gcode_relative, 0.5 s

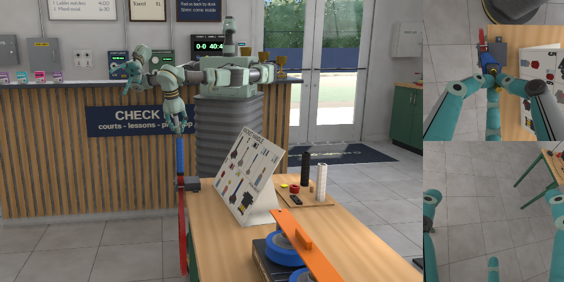R 391 -410 441, 81 7 -59, 3 -100 -8, 142, tips 0 -82 147, 71 41 147, -71 41 147. L 557 -19 263, -24 4 -97, -86 46 23, 4, tips 0 12 147, 7 -3 146, -8 -5 146. Base. Camera 1853 718 598, -88 -40 -25, -41 91 -1

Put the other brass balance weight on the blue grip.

T1 G91 G1 X-0.1 Y-0.3 Z-0.1
T2 G91 G1 X-0.6 Y-1.8 Z-3.9 A3.6 B-1.3 C-0.1 S0.0
T2 M100 (thumb) 0.0 -1.8 -1.5
T2 M100 (index) -1.2 0.8 -0.9
T2 M100 (middle) 1.3 0.6 -0.7
